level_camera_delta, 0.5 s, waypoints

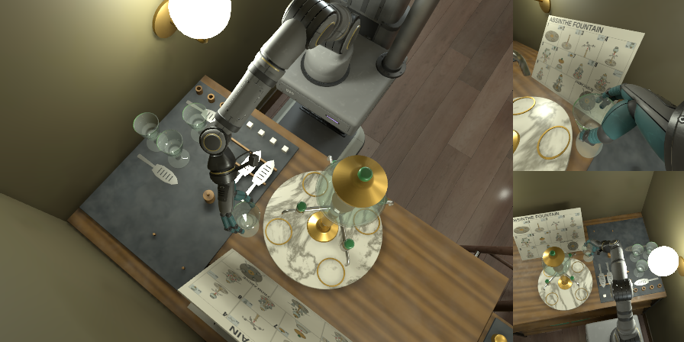R -29 898 209, 53 81 -23, -43 2 -90, 56, tips 13 7 104, 20 78 105, 6 75 105. Base. Camera 1044, 0 94 34, 100 0 0

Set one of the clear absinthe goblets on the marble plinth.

R534505490505494499485t502526496i500493501m499487498 B500500500
